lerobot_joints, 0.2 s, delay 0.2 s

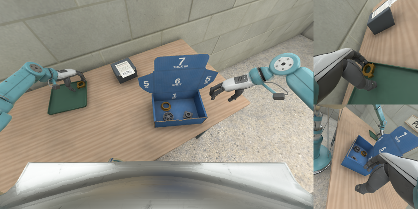R joints 31 57 -29 97 94 -75 -61, 424 -294 123, 0 2 -100, 17 98 2, 60, tips 15 10 124, 21 84 126, 4 85 125. L joints 52 46 -50 42 96 -43 -50, 578 455 27, 3 -1 -100, -92 39 -3, 65, tips 15 -7 124, 21 -87 125, 4 -87 126. Torso joints 355. Base. Head 0 60. Camera 119 0 594, 50 0 -87, 0 -100 0
{"right_j1.pos": 31.3, "right_j2.pos": 56.7, "right_j3.pos": -29.2, "right_j4.pos": 97.5, "right_j5.pos": 93.9, "right_j6.pos": -74.8, "right_j7.pos": -61.1, "right_grip.pos": 62, "right_thumb_x.pos": 14.9, "right_thumb_y.pos": 9.6, "right_thumb_z.pos": 124.3, "right_index_x.pos": 21.2, "right_index_y.pos": 84.1, "right_index_z.pos": 125.9, "right_middle_x.pos": 4.3, "right_middle_y.pos": 84.5, "right_middle_z.pos": 125.0, "left_j1.pos": 51.7, "left_j2.pos": 45.7, "left_j3.pos": -50.0, "left_j4.pos": 42.4, "left_j5.pos": 96.1, "left_j6.pos": -43.3, "left_j7.pos": -50.1, "left_grip.pos": 68, "left_thumb_x.pos": 15.2, "left_thumb_y.pos": -6.8, "left_thumb_z.pos": 124.0, "left_index_x.pos": 21.4, "left_index_y.pos": -87.1, "left_index_z.pos": 125.3, "left_middle_x.pos": 4.1, "left_middle_y.pos": -86.8, "left_middle_z.pos": 125.5, "t1.pos": 355.1, "forward.pos": 0.0, "left.pos": 0.0, "turn_left.pos": 0.0, "pan.pos": 0.1, "tilt.pos": 60.0}

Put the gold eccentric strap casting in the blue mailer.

{"right_j1.pos": 31.3, "right_j2.pos": 56.7, "right_j3.pos": -29.2, "right_j4.pos": 97.5, "right_j5.pos": 93.9, "right_j6.pos": -74.9, "right_j7.pos": -61.1, "right_grip.pos": 62, "right_thumb_x.pos": 15.0, "right_thumb_y.pos": 9.8, "right_thumb_z.pos": 124.3, "right_index_x.pos": 21.1, "right_index_y.pos": 83.7, "right_index_z.pos": 125.3, "right_middle_x.pos": 4.4, "right_middle_y.pos": 84.6, "right_middle_z.pos": 125.0, "left_j1.pos": 49.5, "left_j2.pos": 48.7, "left_j3.pos": -50.6, "left_j4.pos": 46.8, "left_j5.pos": 96.9, "left_j6.pos": -42.2, "left_j7.pos": -48.5, "left_grip.pos": 68, "left_thumb_x.pos": 15.2, "left_thumb_y.pos": -6.8, "left_thumb_z.pos": 124.0, "left_index_x.pos": 21.2, "left_index_y.pos": -87.1, "left_index_z.pos": 125.6, "left_middle_x.pos": 4.0, "left_middle_y.pos": -87.2, "left_middle_z.pos": 125.7, "t1.pos": 354.9, "forward.pos": 0.0, "left.pos": -0.2, "turn_left.pos": 0.0, "pan.pos": -0.1, "tilt.pos": 60.0}
